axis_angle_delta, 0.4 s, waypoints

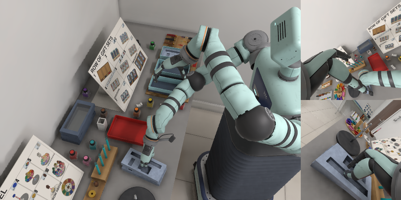R 562 156 47, 0 0 -100, 52 85 0, 1, tips 13 28 104, 13 47 106, 5 36 59. L 471 8 434, 0 0 -100, -100 0 0, 81, tips 13 10 103, 18 -89 104, 3 -90 105. Base. Camera 566 646 1142, -2 -61 -79, -100 4 0

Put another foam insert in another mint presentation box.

right position: -0.1 -0.2 0.2; gripper: 0.0; thumb: 0.2 1.8 -0.7; index: 0.4 -1.8 -0.8; middle: 0.0 0.0 -0.5
left position: 0.0 0.0 0.0; rotation: 0.92 0.38 0.01 0.1
base: 0.0 0.0 0.0
